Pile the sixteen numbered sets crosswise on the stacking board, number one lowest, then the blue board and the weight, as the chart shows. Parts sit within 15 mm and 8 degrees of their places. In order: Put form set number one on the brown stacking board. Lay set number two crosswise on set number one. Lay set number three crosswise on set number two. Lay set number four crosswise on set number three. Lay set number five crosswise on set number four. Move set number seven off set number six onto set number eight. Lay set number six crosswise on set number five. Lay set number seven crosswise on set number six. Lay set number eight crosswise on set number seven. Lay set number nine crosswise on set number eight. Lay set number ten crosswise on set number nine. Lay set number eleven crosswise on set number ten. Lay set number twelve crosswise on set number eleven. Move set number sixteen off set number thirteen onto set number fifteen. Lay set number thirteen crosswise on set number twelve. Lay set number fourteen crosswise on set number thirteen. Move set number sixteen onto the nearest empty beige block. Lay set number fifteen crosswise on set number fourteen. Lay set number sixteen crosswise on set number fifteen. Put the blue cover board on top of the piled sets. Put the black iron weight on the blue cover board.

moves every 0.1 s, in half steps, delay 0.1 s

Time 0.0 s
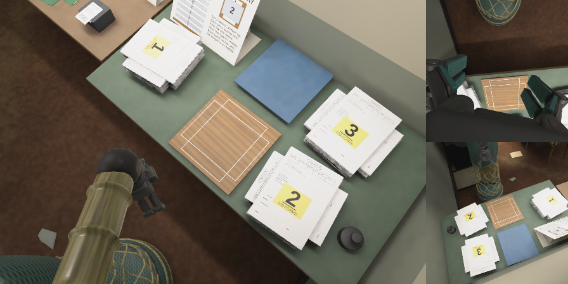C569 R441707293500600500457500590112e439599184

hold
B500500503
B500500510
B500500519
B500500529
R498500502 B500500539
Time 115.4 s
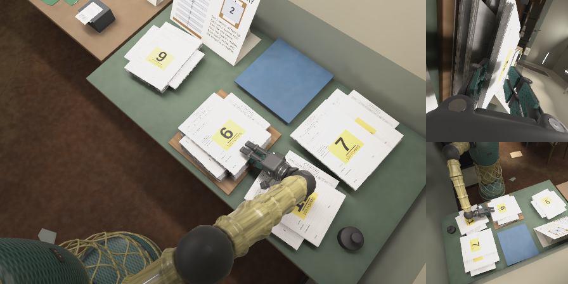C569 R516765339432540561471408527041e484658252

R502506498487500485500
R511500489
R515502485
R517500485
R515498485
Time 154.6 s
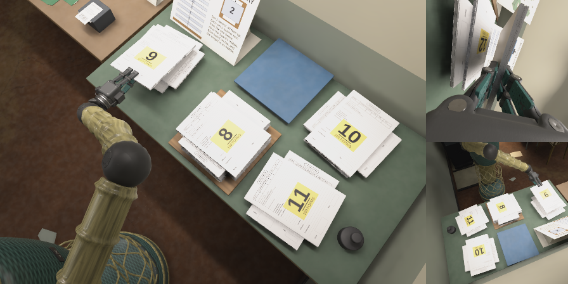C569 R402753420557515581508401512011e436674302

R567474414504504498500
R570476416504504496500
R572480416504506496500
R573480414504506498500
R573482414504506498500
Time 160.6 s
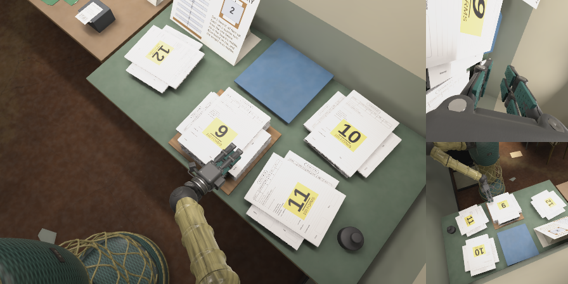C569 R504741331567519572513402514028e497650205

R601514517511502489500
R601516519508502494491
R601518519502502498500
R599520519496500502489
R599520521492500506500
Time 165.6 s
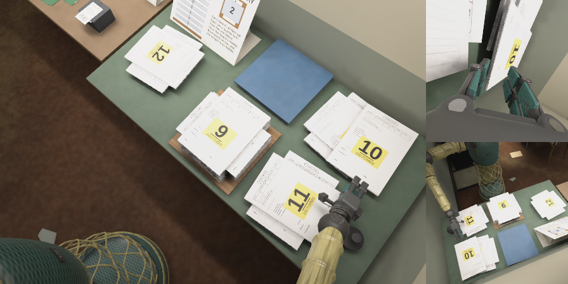C569 R607767305556553564535415540040e507672190

R535524514
R530524530502498498500
R528524537502500498500
R524522533
R519518525
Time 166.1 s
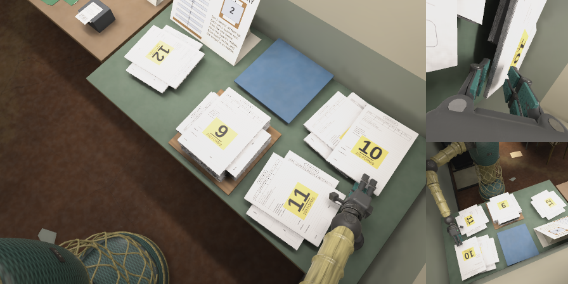C569 R617774310555551567532414539040e511687194

R509510516
hold
hold
R498496500500500500460
hold
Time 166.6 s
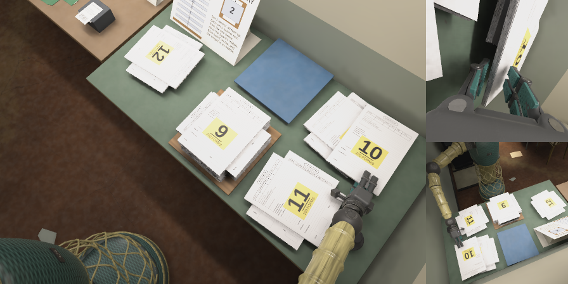C569 R619776313555550567532414539040e511691199

hold
hold
R498500500500500500500
R496490500504500496500
R494482498510500491500
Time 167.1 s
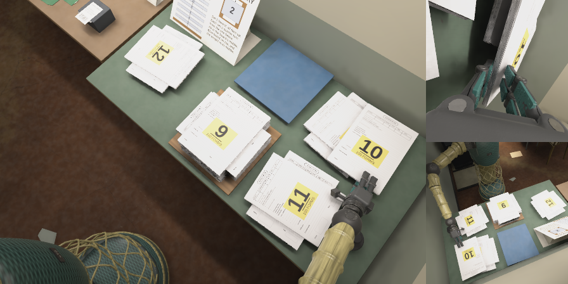C569 R619775313556547568530412536025e512694197

R492470496513500487500
R494460496517498485500
R494450496517498483500
R494444492517498483500e495566446
R493442490517498483500e494552456
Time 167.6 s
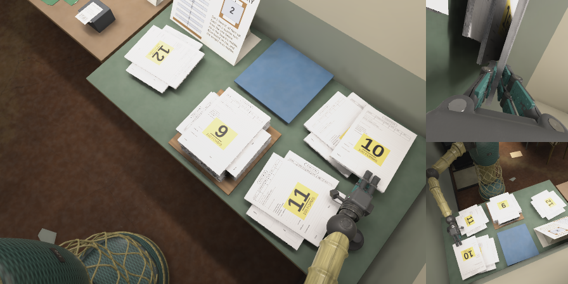C569 R619764312562527574518404520012e513713179

R491448490513498485500e494538466
R494454494509498489500
R494472498
R494486504
R494490508506500498500
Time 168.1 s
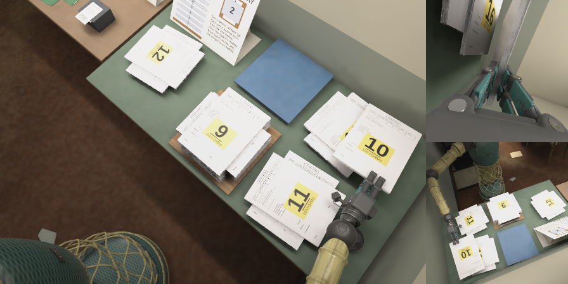C569 R618755309563517576510401513011e511720171

R494496506508500498500
R496496502508500496500
hold
hold
hold
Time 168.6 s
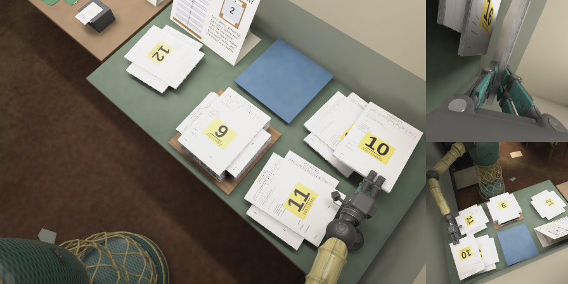C569 R618755310563515576509401512011e511722171

hold
R494492502506500498500
R492490504
hold
hold
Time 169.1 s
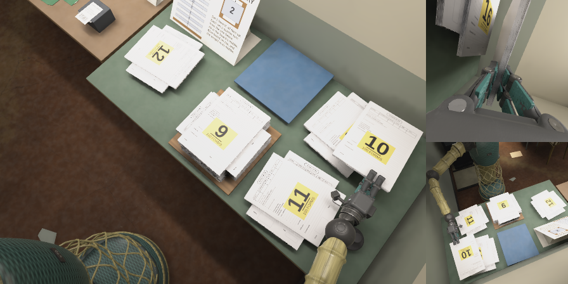C569 R618755310563514576509401511011e511723171

hold
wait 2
Re502488504
Re502480504
hold
hold
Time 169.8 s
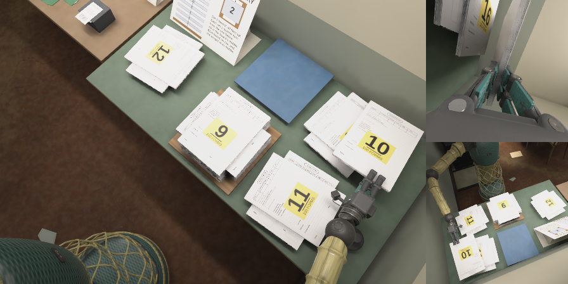C569 R618754311563514576509401511011e512718172

Re502480506
hold
Re500476504
hold
R496488502
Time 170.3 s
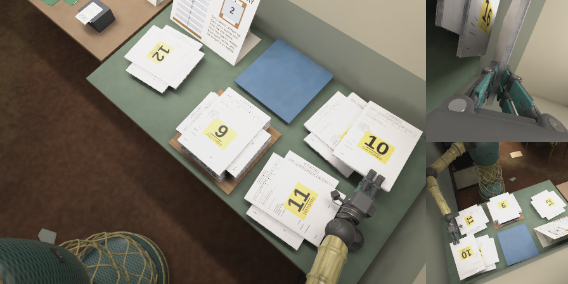C569 R617755311563514576509401511011e512712174

hold
hold
hold
hold
hold
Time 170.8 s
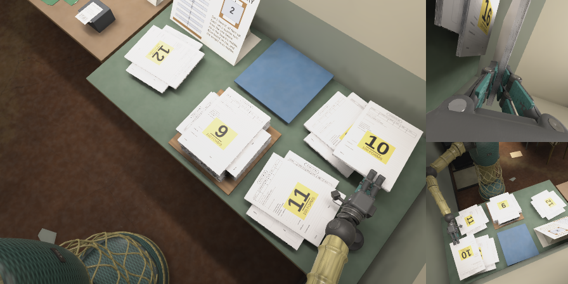C569 R618755311563514576509401511011e512710175

R496494500506500498500
hold
R496494500
hold
R494492502
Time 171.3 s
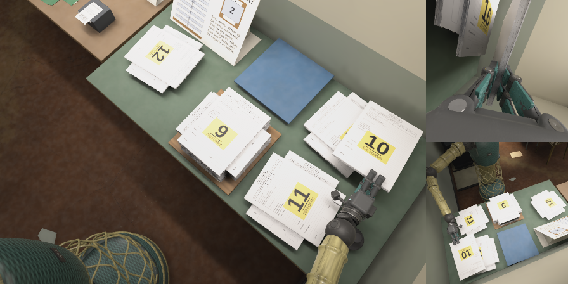C569 R618755311563514576509401511011e512711174

Re500420530
hold
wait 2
R494492502
Re500422528
hold
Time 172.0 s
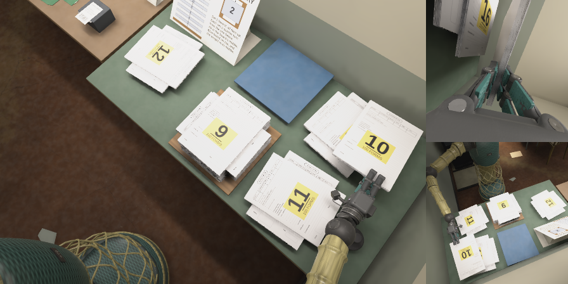C569 R617754311563514576509401511011e512711175

R496492500
hold
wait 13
R494492502
hold
hold
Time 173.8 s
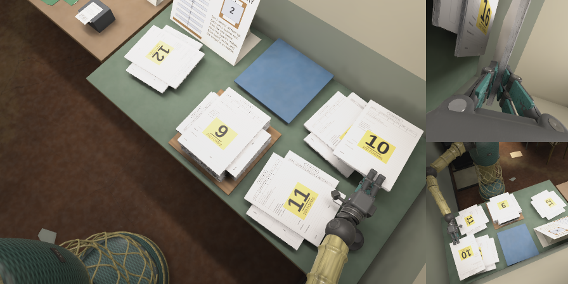C569 R617754311563514576509401511011e512710175

hold
R496494500
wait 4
R496492502
hold
hold
hold
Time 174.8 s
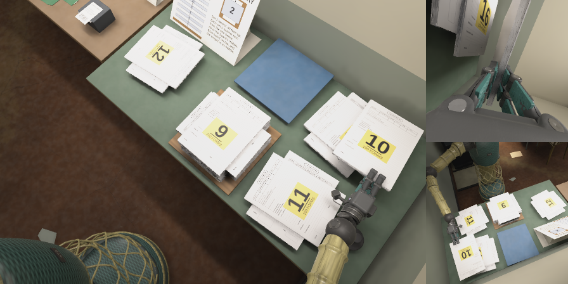C569 R618754311563514576509401511011e512710175

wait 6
R494492500
hold
hold
R496494502
R496494502
R496494502506500496500
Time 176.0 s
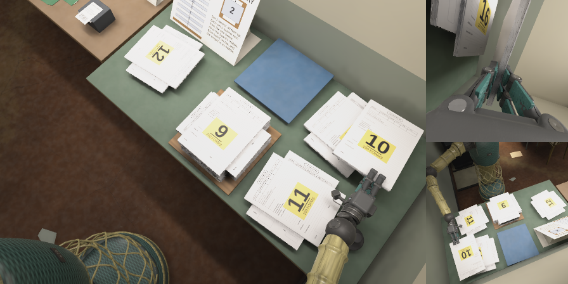C569 R618753311563514576509401511011e512710175

Re500428528
R496494500504500498500
Re500418528
hold
hold
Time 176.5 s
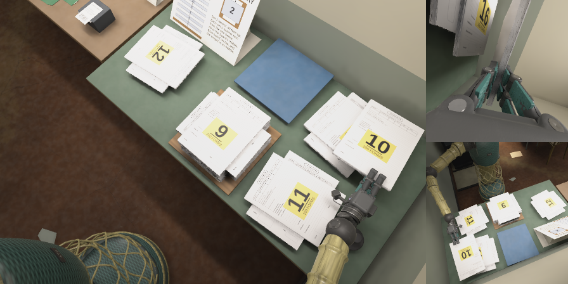C569 R618753311563513576508401511011e512711175

R494494500
hold
hold
R496492502
hold
hold
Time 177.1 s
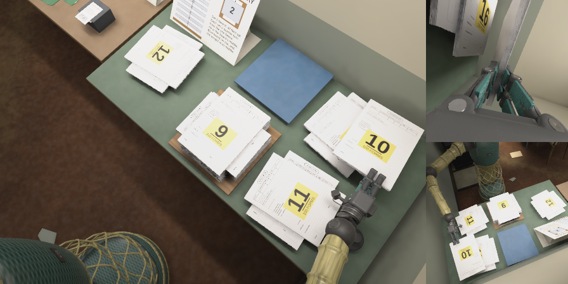C569 R618753311563513576508401511011e512711175

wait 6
Re499434522
R494492500
hold
hold
R496494502
hold
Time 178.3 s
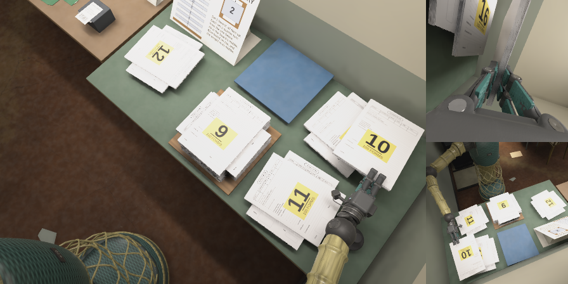C569 R617753311563513576508401511011e512710174

hold
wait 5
R494492502
hold
hold
hold
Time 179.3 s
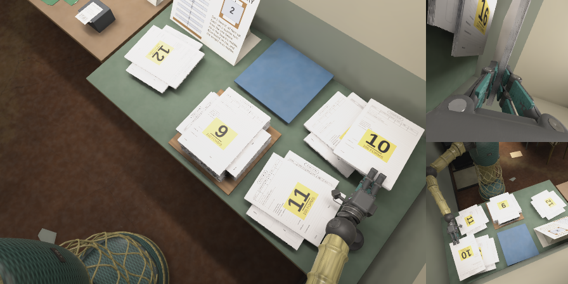C569 R618753311563513576508401511011e512710175

hold
R496492500
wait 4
R494494502
R492494506
R489492511506498498500
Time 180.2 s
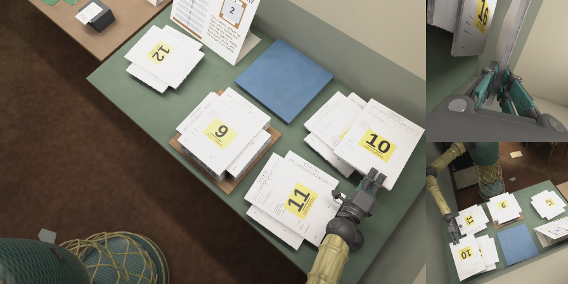C569 R618752311563513576508401511011e512710175

R485490515
R483492517504498498500
R479486525
R474488529504496498500e500450528
R468484534506492498500e498438532
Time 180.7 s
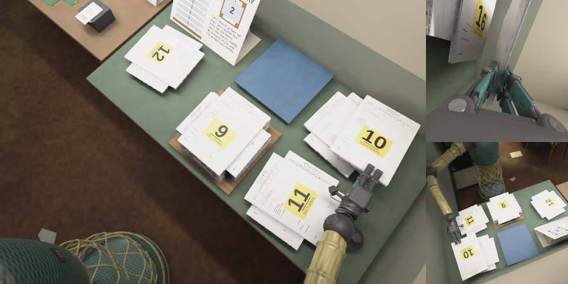C569 R615752315562513577508401511011e512709177

R462478538504490498500e498450530
R462480534502490500500e495456522
R460474534504488500500e495456522
R458478530504486498500e493458518
R458478530506486498500e493460522
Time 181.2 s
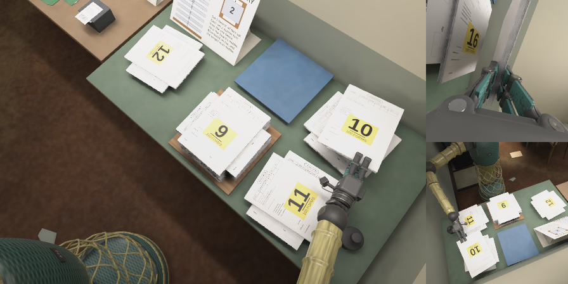C569 R605748325554514583507401512011e512694185

R459480524506486498500e491458521
R461480518504484498500e489452523
R459480516504484500500e487448525
R459480512504482500500e486446529
R456480508504480498500e484446531
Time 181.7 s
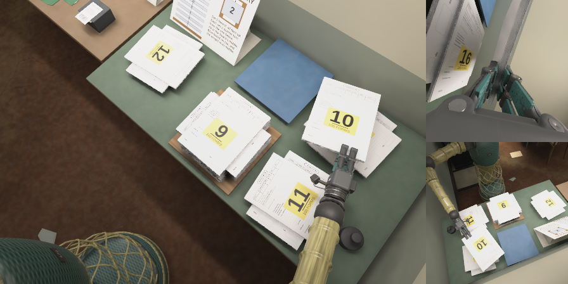C569 R594744331540513591505401512011e509680191

R456482502504480498500e482446529
R458482496504480500500e481452525
R457484490504478500500e483460519
R459486484504478500500
R463488478504482500500e490476503
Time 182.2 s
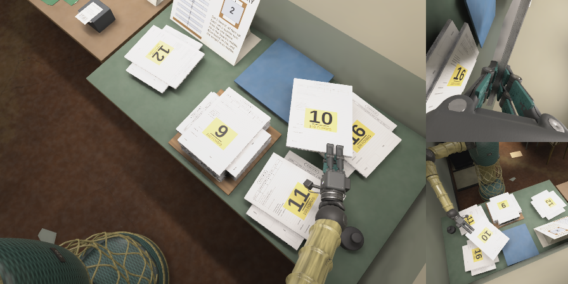C569 R582741330518513597502401513011e504666200

R471490474504484500500e490478499
R475490475506486500500e492484494
R481492479506490500500e497494490
R489494485504496500500e499496486
R496494492e501500490
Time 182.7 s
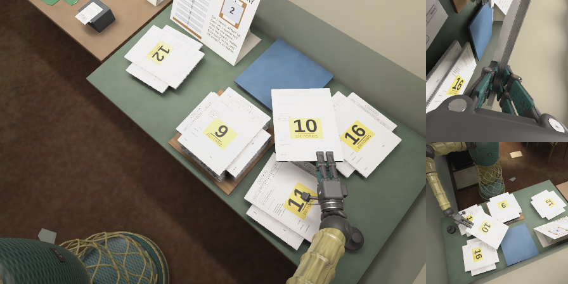C569 R574739324502514599499401514011e502659201

R496494498506500502500e504508492
R498496502e502508494
Re502506496
R498496500506500504500e504508494
Re504506492
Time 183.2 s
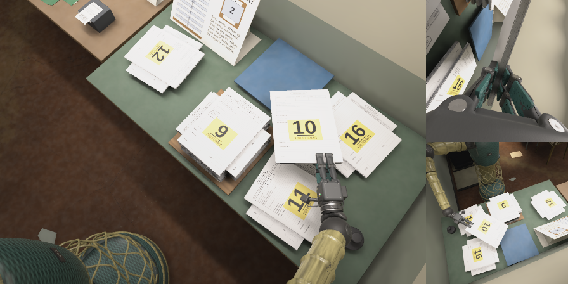C569 R574739323502514599499401514011e501659200

Re502504494
R482490507504492502500e498500500
R453482519504480502500e495494510
R432478530504472500500e493492522
R424480536506466500500e494498532
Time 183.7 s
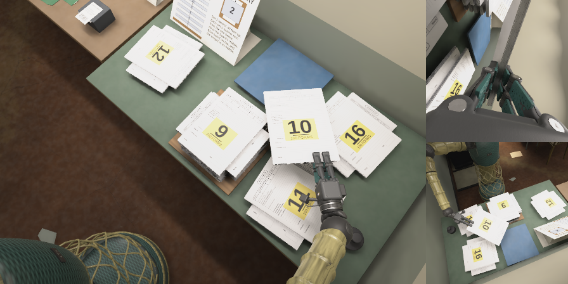C569 R569738324494514599500401514011e501658202

R428486536506464502500e494504540
R432494538504466502500e496510542
R434496536504466500500e498516542
R432498538506464502500e497524550
R434504540504466502500e497528554
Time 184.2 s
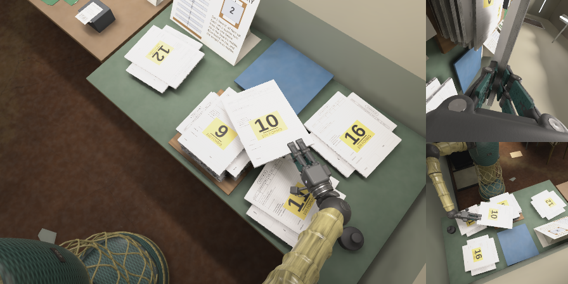C569 R550735334460514591494401513011e499658215

R432512540504466502500e497532554
R432516538504466504500e495536556
R432524538504468504500e493538556
R438530535504476502500e495536550
R449532529504484504500e494528532
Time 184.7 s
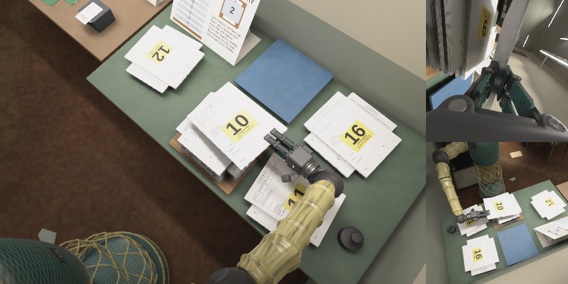C569 R532740344432514572489401510011e497667232

R469532516502492504500e499526520
R486530505e505524510
R498528500e506526506
R500524498502500506500e506526504
R498518500494500500512e504512502
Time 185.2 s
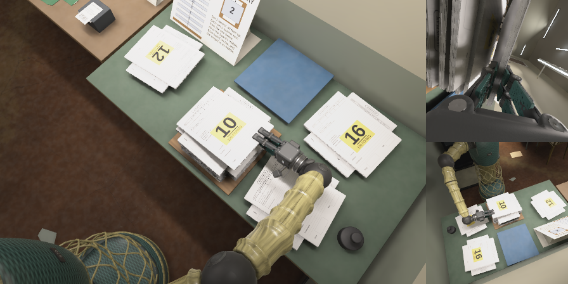C569 R525749348427514567488401508011e497673239

R498508500490500493500
R498504500487500489500
R496502500487500487500
R496504502487500485511
R498504500487500485500
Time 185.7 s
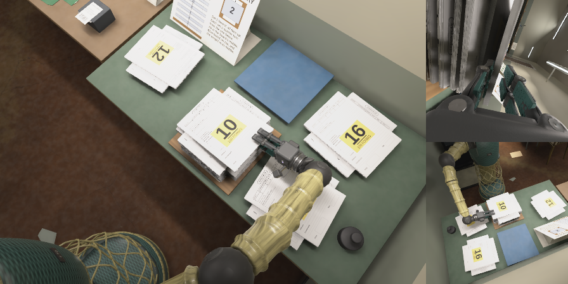C569 R525752348428525565481403517023e495670241

R498504500487500485500
R496504500485500483500
R494506504483500481507
R492508506481500477500e467462528
R496508502483500481500e473470521
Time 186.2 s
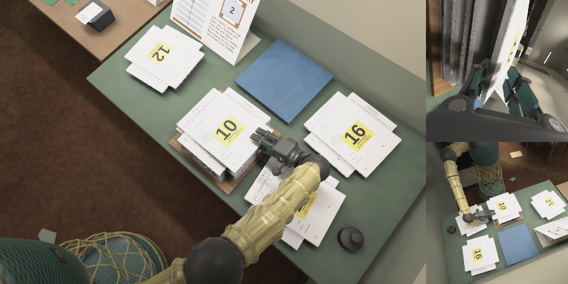C569 R525754348433544560467410530042e489662246

R506502496491500490500e488486509
R511500489
R515500487
R513498487
R511496487
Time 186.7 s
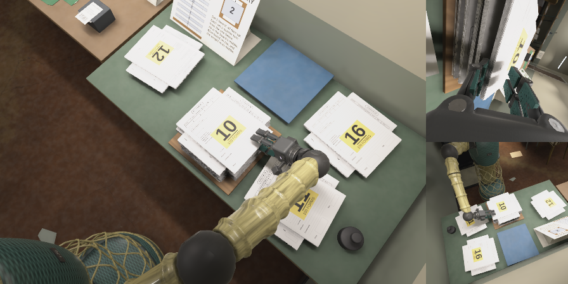C569 R527756347437554556460416537042e486658248

R519494483
R531492472
R536476466500500500518e511498475
R534448466e506484470
R525442477e501480476
